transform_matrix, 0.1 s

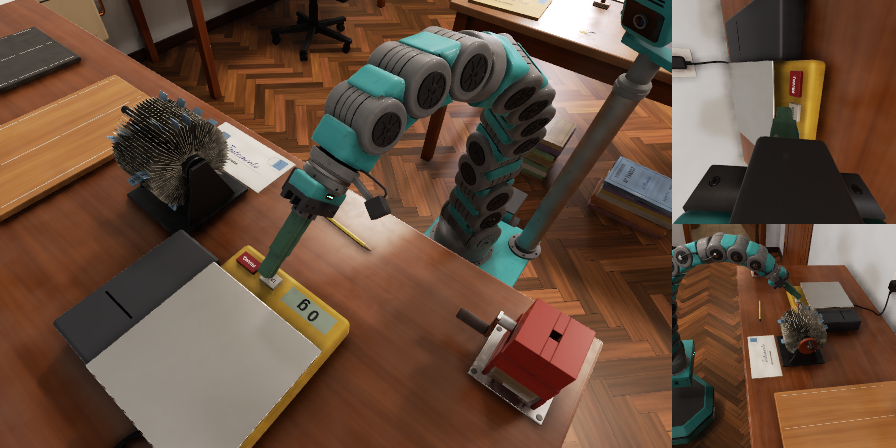R 657 -107 948, 72 -8 -69, -68 8 -73, 0. Camera 833 139 1407, -50 -38 -78, -63 77 2
matrix: -0.111 -0.681 0.724 0.657 -0.994 0.078 -0.078 -0.107 -0.003 -0.728 -0.686 0.948; gripper: 0.000

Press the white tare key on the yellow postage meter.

matrix: -0.112 -0.680 0.724 0.658 -0.994 0.078 -0.080 -0.106 -0.002 -0.729 -0.685 0.937
